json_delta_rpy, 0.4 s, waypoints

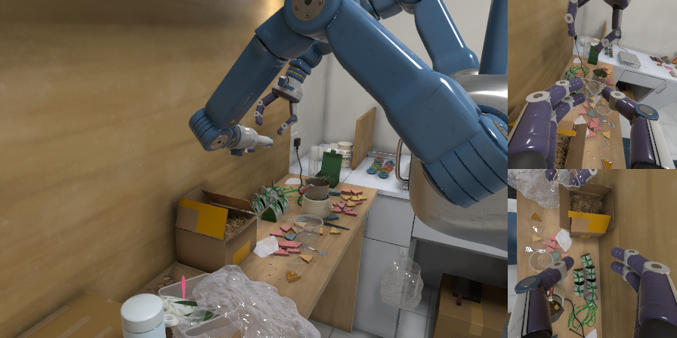R 594 -216 351, 27 44 -86, 95 1 31, 54, tips 0 -36 146, 12 35 147, -12 35 146. L 562 -71 330, 0 -93 -38, -98 -7 17, 24, tips 0 22 146, 12 -22 147, -12 -17 146. Camera 125 786 607, 44 -83 -34, -89 -46 1

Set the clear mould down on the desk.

{"right": {"position": {"x": -16.2, "y": 47.2, "z": 18.2}, "rotation": {"roll": -10.8, "pitch": -8.4, "yaw": 26.9}, "thumb": {"thumb_x": 0.0, "thumb_y": 0.2, "thumb_z": 0.0}, "index": {"index_x": 0.0, "index_y": 0.7, "index_z": -0.2}, "middle": {"middle_x": 0.0, "middle_y": 0.3, "middle_z": 0.0}}, "left": {"position": {"x": 0.2, "y": -0.2, "z": 0.0}, "grip": 0.07, "thumb": {"thumb_x": 0.0, "thumb_y": -3.6, "thumb_z": -1.1}, "index": {"index_x": 0.0, "index_y": 6.8, "index_z": -2.1}, "middle": {"middle_x": 0.0, "middle_y": 0.0, "middle_z": -0.4}}}
